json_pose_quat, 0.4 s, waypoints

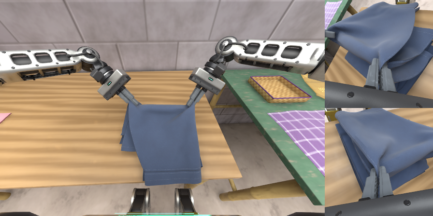R 410 -110 937, -40 47 -78, 21 88 42, 5. L 412 109 936, -34 -67 -66, -30 74 -60, 4. Base. Head 0 48. Camera 119 0 1235, 67 0 -74, 0 -100 0
{"right": {"position": [0.410, -0.110, 0.937], "rotation": [0.228, -0.056, -0.942, -0.238], "gripper": 0.005}, "left": {"position": [0.412, 0.109, 0.936], "rotation": [0.219, 0.079, -0.908, 0.349], "gripper": 0.004}, "base": [0.000, 0.000, 0.000], "head": [0.001, 0.839]}

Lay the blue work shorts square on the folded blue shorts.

{"right": {"position": [0.446, -0.110, 0.898], "rotation": [0.287, -0.074, -0.926, -0.233], "gripper": 0.000}, "left": {"position": [0.447, 0.109, 0.898], "rotation": [0.278, 0.101, -0.893, 0.340], "gripper": 0.000}}
